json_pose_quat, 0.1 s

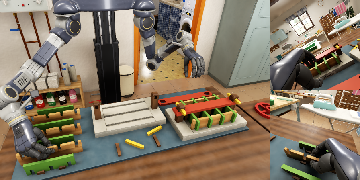R 630 -320 61, -1 50 -87, 100 0 -1, 6, tips 15 36 124, 24 56 126, 6 57 125, -9 40 65, -21 39 59. L 432 345 164, 45 -17 -88, -89 0 -45, 55, tips 15 -12 124, 21 -82 125, 4 -82 125, -12 -82 122, -28 -84 109. Base. Camera 1119 -144 596, -80 23 -55, 28 96 1
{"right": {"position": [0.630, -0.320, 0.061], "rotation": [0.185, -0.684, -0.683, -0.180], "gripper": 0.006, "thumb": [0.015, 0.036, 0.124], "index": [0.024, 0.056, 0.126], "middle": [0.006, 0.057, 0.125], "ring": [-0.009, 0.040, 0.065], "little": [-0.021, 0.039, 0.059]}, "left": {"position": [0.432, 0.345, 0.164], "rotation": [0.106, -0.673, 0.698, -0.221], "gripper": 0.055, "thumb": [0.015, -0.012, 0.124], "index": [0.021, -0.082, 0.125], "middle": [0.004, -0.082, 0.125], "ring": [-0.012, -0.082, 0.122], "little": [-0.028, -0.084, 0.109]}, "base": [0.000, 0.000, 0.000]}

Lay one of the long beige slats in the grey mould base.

{"right": {"gripper": 0.000, "thumb": [0.017, 0.053, 0.118], "index": [0.022, 0.047, 0.123], "middle": [0.006, 0.050, 0.122], "ring": [-0.009, 0.040, 0.062], "little": [-0.020, 0.039, 0.057]}, "left": {"position": [0.431, 0.345, 0.165], "ring": [-0.012, -0.083, 0.122], "little": [-0.027, -0.085, 0.109]}}
